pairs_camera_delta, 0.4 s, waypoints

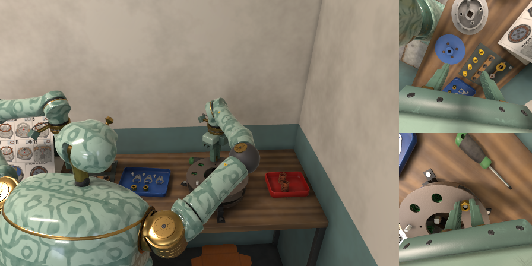R 60 92 1464, -2 83 55, 61 -43 67, 18. L -448 87 1285, -1 83 55, -41 -51 76, 66. Base. Camera 991, 2 -84 -55

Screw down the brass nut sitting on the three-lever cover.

R: position x=-1 y=+1 z=+0 rotation rx=-0.9 ry=+44.4 rz=+29.1 grip=-18 | L: position x=+0 y=+0 z=+0 | base forward=+0 left=+0 turn_left=+0.0
